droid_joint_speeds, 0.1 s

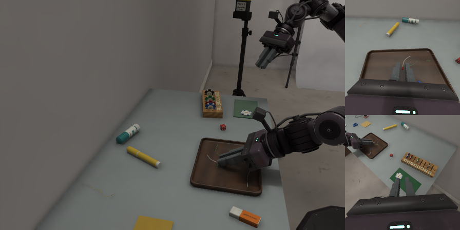R joints 139 55 -103 116 -60 21 -59, 499 -100 170, 48 47 -74, 70 -71 0, 14. L joints 127 81 -124 118 -38 -17 -69, 595 306 20, 82 -15 -56, -18 -98 0, 13. Torso joints 454. Camera 591 947 462, 19 -87 -44, -98 -22 0

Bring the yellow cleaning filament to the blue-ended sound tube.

[0.00, 0.00, 0.00, 0.00, 0.00, 0.00, 0.00, 0.87, 0.00, 0.00, 0.00, 0.00, 0.00, 0.00, 0.00, 0.91, 0.000]
